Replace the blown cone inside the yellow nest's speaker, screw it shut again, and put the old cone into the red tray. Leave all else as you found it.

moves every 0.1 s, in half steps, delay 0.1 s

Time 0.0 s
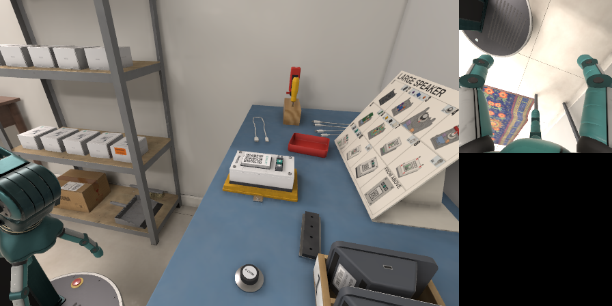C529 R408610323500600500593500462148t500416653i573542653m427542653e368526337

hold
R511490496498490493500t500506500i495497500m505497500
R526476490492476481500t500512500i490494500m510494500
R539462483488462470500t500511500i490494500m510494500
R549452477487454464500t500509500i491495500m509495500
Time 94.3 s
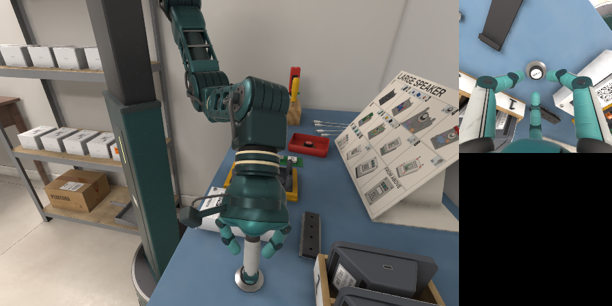C529 R507583311500600500512500599043t500470652i526515652m475515653e486535390

R499534502t500499501i501501501m498501501
R500528500t500497501
R500522500
hold
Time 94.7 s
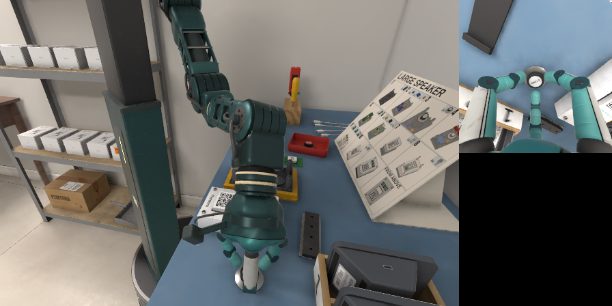C529 R507590312500600500512500599037t500472652i523513652m478513652e486536391

hold
R500500500
hold
Rt500502500i497498500m502499500
Rt500504500i495497500m504498500
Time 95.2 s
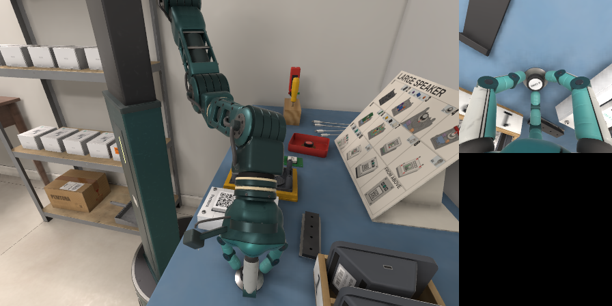C529 R507592312500600500512500599040t500471652i524514653m476514652e486536391

Rt500504500
Rt500504500i495497500m504497500
Rt500504500i495497500m504497500
Rt500504500i498499500m504497500
Rt500502499i496498498m503498498
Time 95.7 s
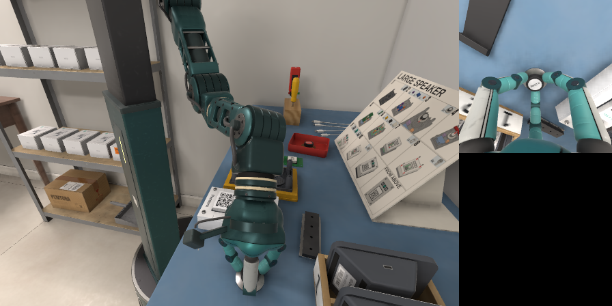C529 R507592312500600500512500599030t500476653i519511653m480512653e486536391

Rt500506497i491495495m508495496
Rt500507497i489493494m510494495
hold
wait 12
R500490500
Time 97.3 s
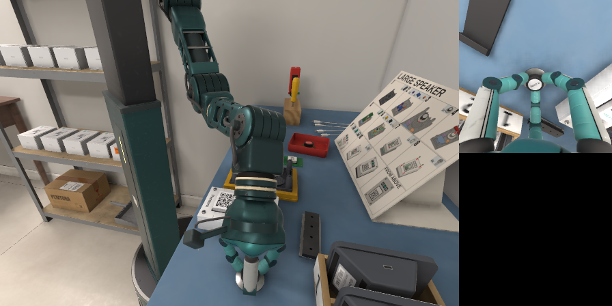C529 R507592312500600500512500599028t500477652i518511652m481511652e486536391

R500478500
R500466500
R500462500
R500464500
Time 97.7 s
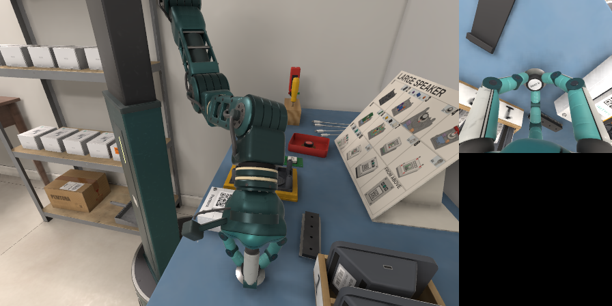C529 R507587312500600500512500599028t500477652i518511652m481511652e486536391

R500470500
R500482500i491494496
hold
hold
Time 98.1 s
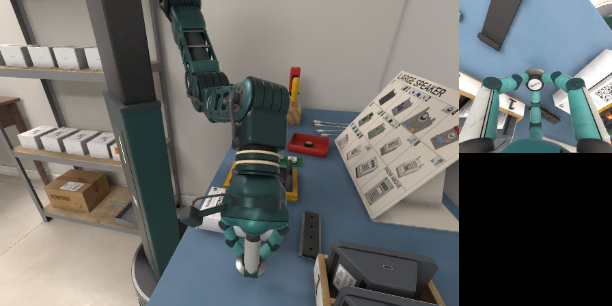C529 R507582311500600500512500599028t500477652i518511652m481511652e486535390

hold
R499496502
R499488502e500490500
R500476500e500474500
R500462500e500462500
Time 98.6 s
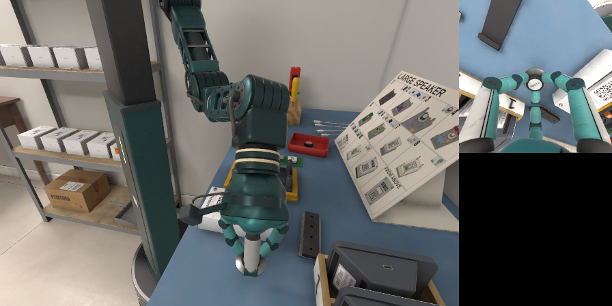C529 R507581312500600500512500599028t500477652i518511652m481511652e486534390

R500452500e500458500
R499448502e501458498
R500454500e500458500
R500458500e500458500
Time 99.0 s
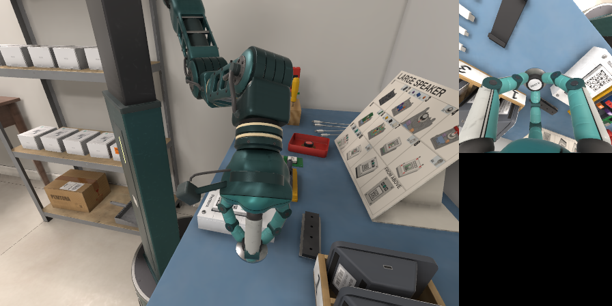C529 R507571312500600500512500599028t500477652i518511652m481511652e486526390

R500458500e500458500
R500458500e500458500
R500458500e500458500
R500458500e500458500
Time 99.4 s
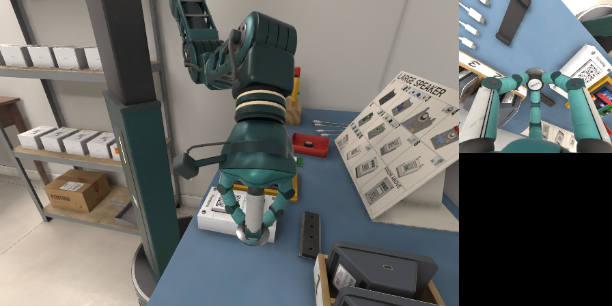C529 R507562312500600500512500599028t500477652i518511652m481511652e486517390

R500458500e500460500
R499460502e500462500
R500460503e500460500
R502460501e500458500
